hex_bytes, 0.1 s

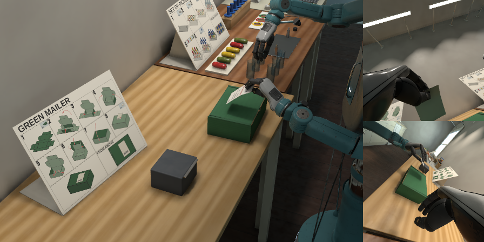R 326 908 1832, -6 100 -7, -67 -9 -74, 15, tips 15 32 124, 21 62 126, 4 63 125. L 242 877 1530, -58 34 74, 42 90 -9, 0, tips 15 -41 124, 21 -52 125, 5 -52 125. Base. Camera 1912, 0 55 83, 100 0 0

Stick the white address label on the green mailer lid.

7FC806803800800800D5E8008008008008008008008008008057FF805800800800FFF800800800800800800800800800800800800
